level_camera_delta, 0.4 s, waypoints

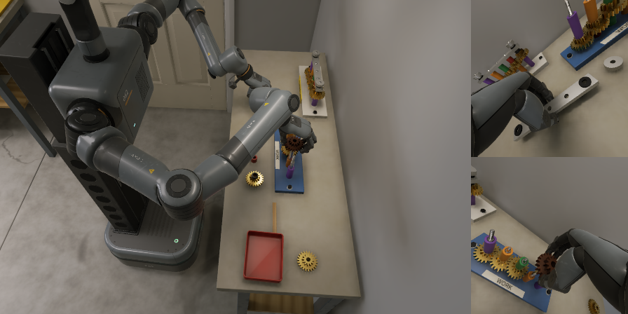R 188 833 636, 0 100 0, 100 0 -6, 45, tips 16 17 124, 26 77 125, 6 80 125, -15 70 121. L 96 955 924, 0 100 0, -100 0 5, 20, tips 17 -27 123, 25 -64 125, 6 -64 125, -14 -64 121. Base. Camera 981, 0 82 57, 100 0 0

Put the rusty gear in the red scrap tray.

R479480432500515501485t506543484i497473492m500480495r500500500 L500500500500500500485t503473490i499516494m500507498r500505498
